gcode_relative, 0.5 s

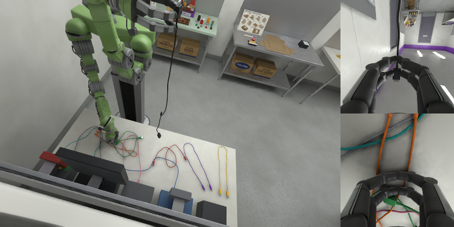R 453 101 0, 0 0 -100, -100 -3 0, 0, tips 18 -4 131, 18 5 131, -18 5 131, -18 -4 131. L 469 425 938, 21 98 -4, -98 21 0, 0, tips 19 4 146, 18 -5 147, -18 -15 145, -18 14 146. Base. Camera 895 489 1124, -59 -2 -81, -22 96 14

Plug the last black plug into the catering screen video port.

T1 G91 G1 X0.0 Y0.0 Z8.0
T2 G91 G1 X-0.8 Y-5.8 Z-9.9 A-0.1 B0.1 C-0.5 S0.0
